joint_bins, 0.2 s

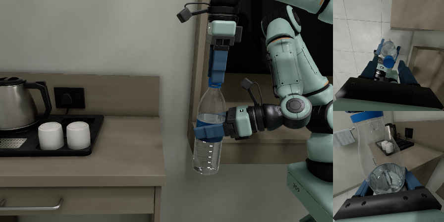R joints -12 20 35 137 66 -87 136, 350 -75 949, 89 -33 -32, -35 -94 0, 71. L joints -69 41 -52 47 9 104 -161, 331 -67 1090, 0 0 -100, -12 -99 0, 56. Torso joints 230. Camera 494 509 1199, -8 -94 -33, -100 7 4

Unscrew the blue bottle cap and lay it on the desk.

128 128 128 128 128 128 128 176 125 128 125 132 129 125 127 152 128
